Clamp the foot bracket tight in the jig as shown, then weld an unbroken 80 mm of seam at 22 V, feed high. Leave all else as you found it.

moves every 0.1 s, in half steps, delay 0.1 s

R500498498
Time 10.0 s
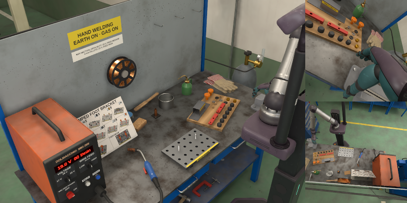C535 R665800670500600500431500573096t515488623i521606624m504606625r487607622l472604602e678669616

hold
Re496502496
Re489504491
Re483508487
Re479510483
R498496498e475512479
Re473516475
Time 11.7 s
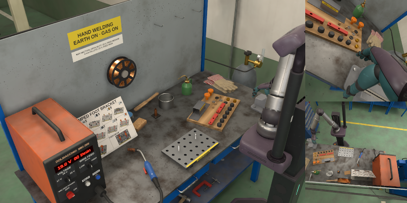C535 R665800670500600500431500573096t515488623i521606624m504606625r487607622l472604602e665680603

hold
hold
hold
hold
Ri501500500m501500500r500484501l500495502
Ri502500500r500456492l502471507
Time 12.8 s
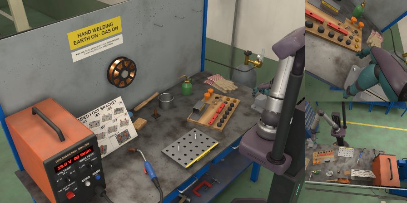C535 R665800670500600500431500573096t515488623i523606624m506606625r490539574l479538572e664681602

Rr500501496l501501495
R496500500 B499500500
R492500502l500501499 B497499500
R486500503r500500499l500500499 B495498499
R482500505l500499500 B492497498
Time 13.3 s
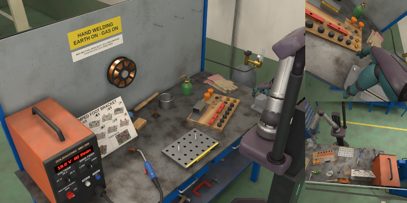C535 R665800670500600500431500572096t515488623i523606624m506606625r490540567l479539560e665681601

R476498507l501500500 B490496498
R470498510500498500500 B489495498
R465498512 B488494498
R461500514 B487494498
R461500516 B486494498
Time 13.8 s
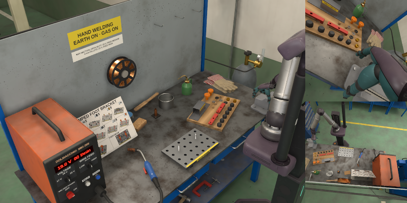C535 R666800670500600500431500573096t515488623i523606624m506606625r490540566l479539560e668681600

R461500514 B486495497
R461498514502498500500 B486495497
R463498512 B487495498
R465498512 B488495498
R469500512 B490496498
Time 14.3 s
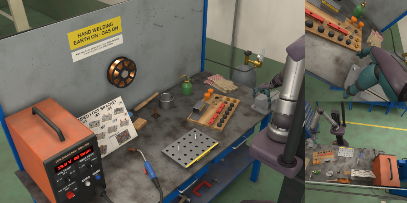C535 R665800670500600500431500573096t515488623i523606624m506606625r490540566l479539560e673681598

R474500509 B491496498
R480500507 B493497499
R486498505 B496498500
hold
hold
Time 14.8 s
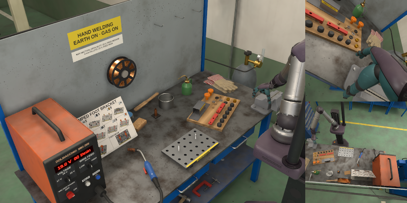C535 R665800670500600500431500573096t515488623i523606624m506606625r490540566l479539560e676681597

hold
hold
hold
R483496487502498502500t500510501i500486501m500489500
R465494474504498506500t500512501i500485501m500488500
R440490457509496510500t500514501i501488500m500488500
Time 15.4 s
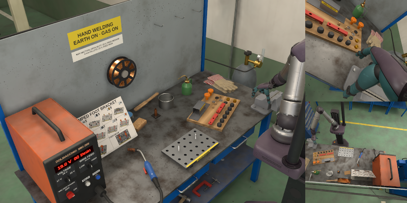C535 R664800670500600501431500573096t515490624i523601625m506603625r490540566l479539560e676681597

R423486444511494511500t500512500i501489500m500488500
R406484433513492513500t500512500i500488500m500488500
R398482425513490515500t500512500i500488500m500488500
R392484424513490515500t500511500i500489500m500488500
R392484422513490517500t500510500i500495500m500489500
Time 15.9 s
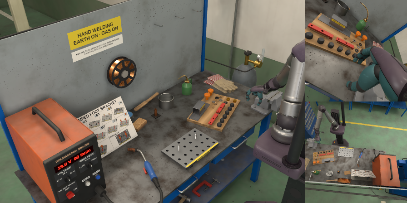C535 R646797659491599508428488569055t515511624i524579625m506583625r490540566l479539560e673677588

R390484422513490517500t500502500i500496500m500495500
R392484422515490517500t500503500m500497500
R392482424515492517500t500501500
R392484426515492517500t500508499i499495499m500495499r500500498l500500499
R400484431513492515500t500503500i500498500m500498500r500500499l499500500
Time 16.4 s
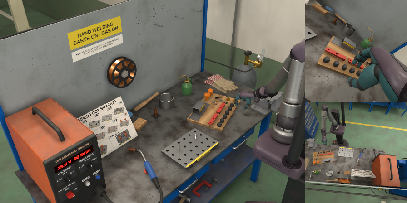C535 R622794643478596517426472561038t515520625i524572626m506572625r490540566l479539560e667675580

R411486437511492513500t500501500i500501500m500501500
R429488450509494512500t500498500r500500501l500500501
R448492463507496510500
R471496477
hold
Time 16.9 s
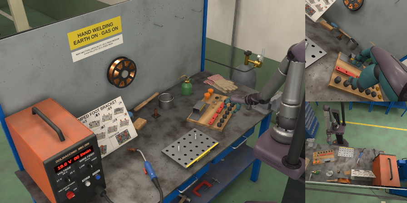C535 R603791631469592524426461555035t515522624i524572625m506572625r490540566l479539560e663674578

hold
hold
hold
R498506506498494496500e509504518
R495516512496490492500
R491528520493484486500
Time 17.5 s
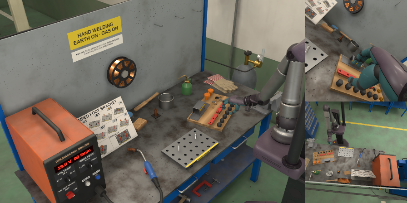C535 R601791629468592524426460554035t515522624i524572625m506572625r490540566l479539560e663674579

R489536527493478482500
R486544533491474478500
R484550535489470475500
R484554535489468473500
R484554537489468473500
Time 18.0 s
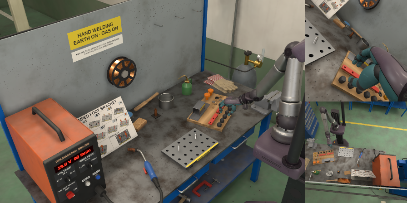C535 R598799635478597513413474542035t515522624i524572625m506572625r490540566l479539560e665678593

R486550535491472474500e520548585
R488544533493476478500e489538565
R489546527495478480500e458528546
R489552521495480482500e446528541
R493556514495486486500e456532544
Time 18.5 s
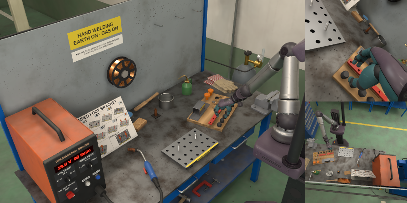C535 R595811642494600503403493524035t515522624i524572625m506572625r490540566l479539560e666687610

R496552508e482538547
R500540504e502534542
R502524502e509522528
Re505510512
hold
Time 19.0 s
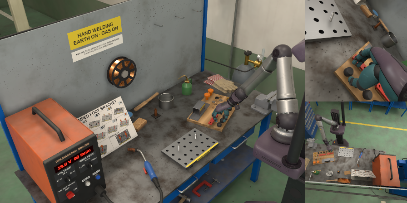C535 R595821644500600500402500518035t515522624i524572625m506572625r490540566l479539560e662694619

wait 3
R502498498
R502498496
hold
R502498498
hold
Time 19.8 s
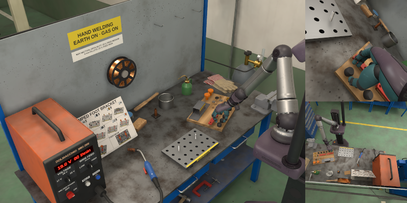C535 R595821644500600500402500518035t515522624i524572625m506572625r490540566l479539560e662694619

hold
R498512498500498500500
R496524496e518530531
R496534496
R500534496
R502524498
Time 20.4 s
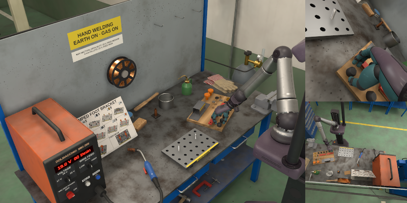C535 R594825643500600500402500518035t515522624i524572625m506572625r490540566l479539560e664698623

R502512498
hold
Rt500506500i500494500m500495500
Rt500503500i500498500m500499500
Rt501514497i499494498m500494498r500500498l500500498
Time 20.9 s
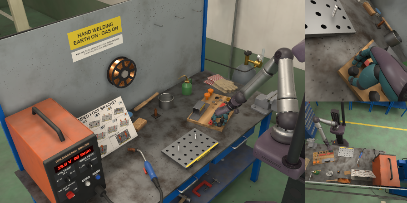C535 R594828643500600500402500518029t515525624i524569625m506569625r490540566l479539560e668702627

Rt502525492i499488497m500488496r500500497l501500497
Rt503532487i498484495m500484494r500500497
Rt503529488m499484494r500500497l501501497
Rt503529488i498484495m499483494r500500497
Rt503529488r500500497l500500498
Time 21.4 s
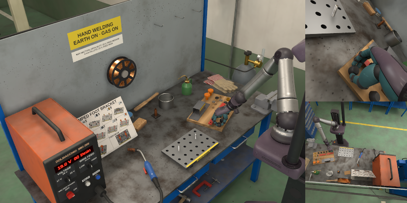C535 R594828643500600500402500518021t515531623i523566625m506567624r490540562l479540556e668703627

Rr500500497l500500498
Rm500484493l500500498
Rt503530487i497486495r500501497l500501498
hold
hold
R502484498r499501499l500501498
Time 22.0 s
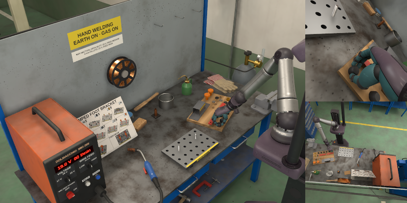C535 R594828643500600500402500518020t515530623i524565625m506567625r491541558l479541553e668703627

R502470498
R500452498
R498440496r500502499
R491424490
R481414481500502500500
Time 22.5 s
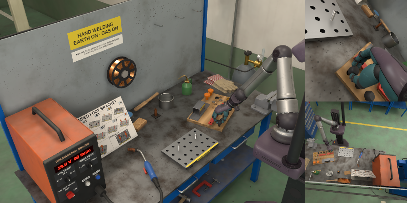C535 R594821643500600500402500518020t515530623i524565625m506567625r490542556l478542551e661694619

R454426460500514500500e466446420
R429448440500524500500e477468447
R422476434500528500500e498496492
R431492438500524498500e528524539
R439498443498522498500e540542568
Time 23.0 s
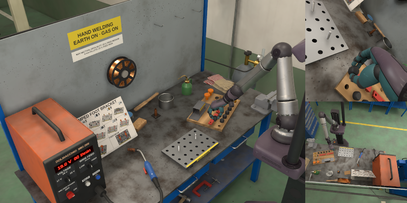C535 R583808635500600501404499528020t515530623i524565625m506567625r490543556l478542551e655684605

R433494441500522500500e520550573
R416492432500526502500e477546557
R404494421502530502500
R397496413500532502500
R397496411502532502500
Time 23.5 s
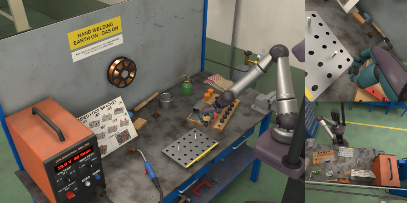C535 R566808621501600500411501546020t515530623i524565625m506567625r490543556l478542551e654694617

R397498411500532502500
R399502413502532500500
R399508415500534500500e369546477
R412526424500530500500e377554476
R433548439500522500500e391562482
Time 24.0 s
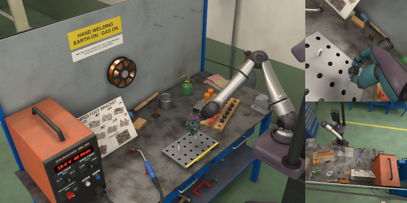C535 R543808603500600500425500566020t515530623i524565625m506567625r490543556l478542551e629701616

R458562462502514500500e415560488
R479560481
R494542492500502502500
hold
R504506500
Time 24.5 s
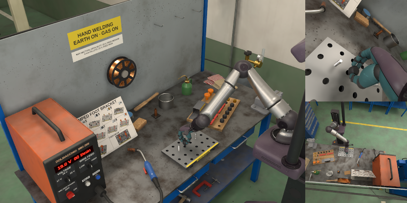C535 R533820594501600500433500574020t515530623i524565625m506567625r490543556l478542551e611712614

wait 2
R502498500
hold
R500502500
R500508502
R500516502
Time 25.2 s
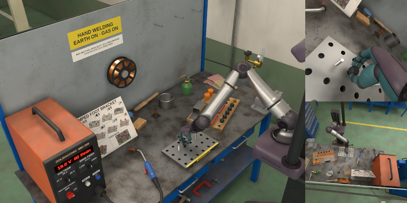C535 R533821594500600500432500574020t515530623i524565625m506567625r490543556l478542551e611713614

R502520502
R502522500
R502520500
R502512500
hold
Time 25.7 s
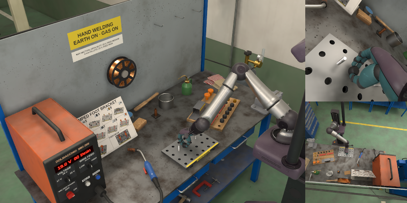C535 R533825594500600500432500574020t515530623i524565625m506566625r490543556l478542551e609716615

hold
R502504502t503522492i498490497m500488495
Rt501507498i500497499m500496499
Rt500499500i500501500m500501500
R504504500t500497500i500504500m500504500
Rt500495500i500506500m500506500
Rt500494500i500507500m500505500r500499502l500499501
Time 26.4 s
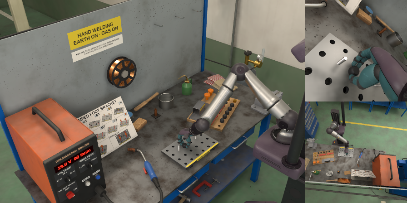C535 R533826595500600500432500574025t515527624i524566624m506568625r490543556l478542551e608716615

Ri500503501m500502501r500498506l500498505
Rt500498501r500499504l500499504
R502494500r500497504l501499506
R502476500r500498504
R504456502l501499504
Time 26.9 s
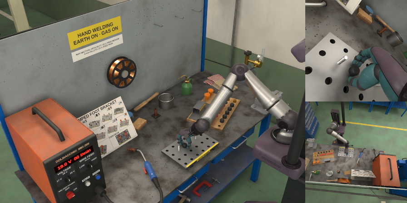C535 R533826594500600500432500574036t515521624i524571625m506572626r490541561l478540556e608716615

R510430507l500500502e536458498
R523420519r500501502e552448501
R550434541e573446512
R575458564e587450518
R594480581e595456523
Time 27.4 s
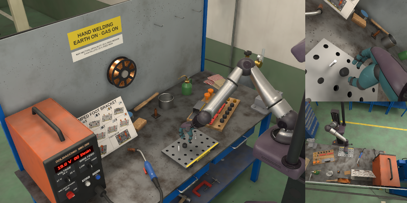C535 R536814597500600500432500574035t515522625i524571625m506572626r490540565l479539560e617707615

R599492585e595462521
R601498585e595466517
R601500585e595470511
R601498587e594472505
R601498587
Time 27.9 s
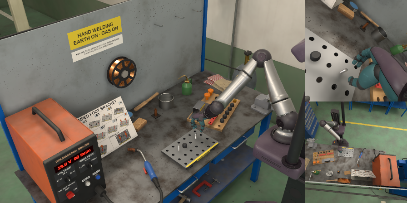C535 R557811615500600500432500574035t515522625i524571625m506572626r490540566l479539560e638699619

R601498587
R601500587
R601500587
R601500587
R601500585
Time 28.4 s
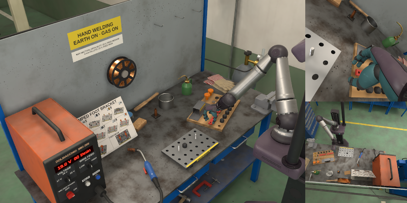C535 R578811634500600500432500574035t515522625i524571625m506572626r490540566l479539560e658693618

R596506583
R586522572
R567538559
R544548536
R523544519
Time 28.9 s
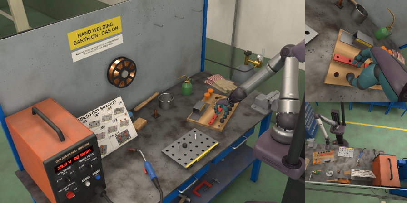C535 R597815651500600500432500574035t515522625i524571625m506572626r490540566l479539560e672695618

R510530505
hold
hold
hold
R500500498
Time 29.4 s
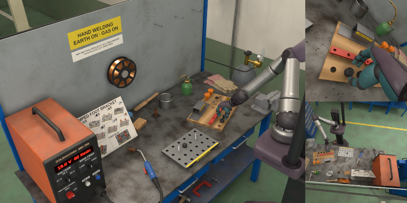C535 R600821654500600500432500574035t515522625i524571625m506572626r490540566l479539560e677701624

R500512500
R500526500
R500536500
R502536500
R502524498
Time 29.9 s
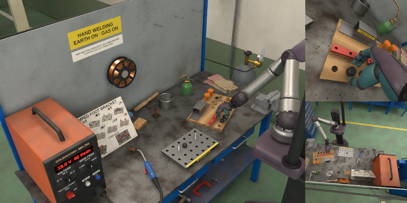C535 R600825654500600500432500574035t515522625i524571625m506572626r490540566l479539560e678706628

R502512498
hold
Rt500507500i500494500m500494500
Rt500504500i500498500m500498500
Rt501515497i499493499m500493498r500500498l500500498
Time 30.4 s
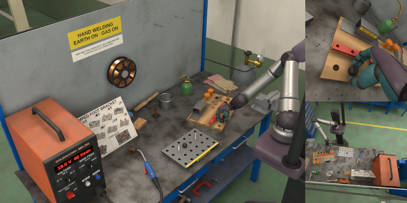C535 R600828654500600500432500574029t515525625i524568625m506569626r490540566l479539560e679710630

Rt500505500i500495500m500494500r500500501l501500500
Rt499498500i501500500m500498500r500500501
Rt500511497i499494498m500495498r500501500l501500500
Rt502526491i498489496m500490495r500500497l500500497
Rt503527490m500489495
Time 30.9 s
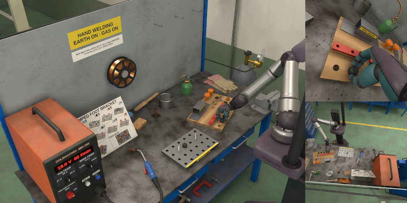C535 R600828654500600500432500574023t515529624i524566625m506566625r490541565l479539559e679710630

Rt503524492i498489497r500500497
Rt503524491i498488496m500488495r500500497l501500498
Rt503525491r500500497l501501498
Ri498487496m499487495r500500497l501501498
Rt503526490r500500497l500500498
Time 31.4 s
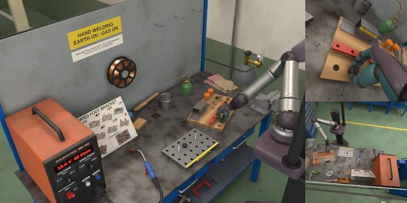C535 R600828654500600500432500574021t515530624i523565625m507566625r490540560l479540555e679710630

Rt503527490l500500498
Rt503527489i499486496r499501498l500500498
R500490498t503528489m500486495l500501498
R500478498t503529488m500486494r500501499
R500462498i497485495m500485493r500501499l500501499
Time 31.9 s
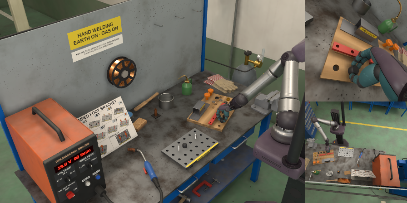C535 R600827654500600500432500574021t515530624i525565625m506566625r490541557l479541552e679709630

R500448498t504529488r500501499
R498432494t504531487i497484495m500484493e469422436
R489416487t504532486i497483494r500501499
R470416469
R441434445r500501499
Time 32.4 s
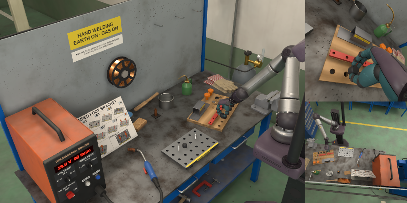C535 R599814653500600500432500574020t516530624i524565625m506566625r490542556l478541551e675696620

R418460424
R405482415
R403494411
R403498409
R403498409
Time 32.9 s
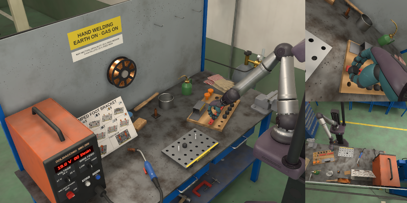C535 R581808637500600500432500574020t516530624i524565625m506566625r490543556l478541551e661689612

R403498409
R403498407
R403498409
R403502409
R403506411
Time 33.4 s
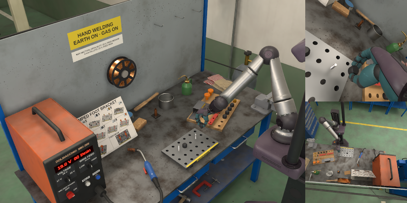C535 R559808618500600500433500574020t516530624i524565625m506566625r490543556l478541551e643693614

R416524418
R435546435e408558507
R458560458
R479560479
R494544492
